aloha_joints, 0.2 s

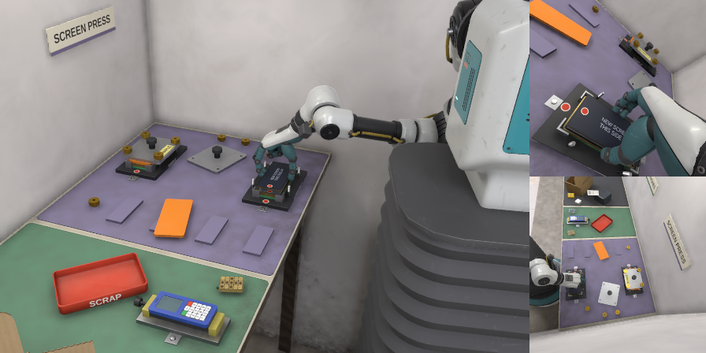R joints -14 30 119 14 -67 26, 383 -353 43, 0 0 -100, 98 -18 0, 58, tips 14 5 124, 24 78 126, 6 78 126, -10 43 56, -22 42 51. Torso joints 406. Base. Camera 300 776 687, 8 -86 -50, -99 -12 4
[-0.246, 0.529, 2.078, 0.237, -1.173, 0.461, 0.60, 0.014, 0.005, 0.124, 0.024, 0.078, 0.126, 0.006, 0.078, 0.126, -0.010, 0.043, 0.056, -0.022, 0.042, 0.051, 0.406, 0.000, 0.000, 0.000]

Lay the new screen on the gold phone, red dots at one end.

[-0.248, 0.512, 2.074, 0.215, -1.162, 0.447, 0.45, 0.015, 0.018, 0.124, 0.023, 0.072, 0.125, 0.006, 0.071, 0.124, -0.010, 0.042, 0.056, -0.021, 0.041, 0.051, 0.406, 0.000, 0.000, 0.000]
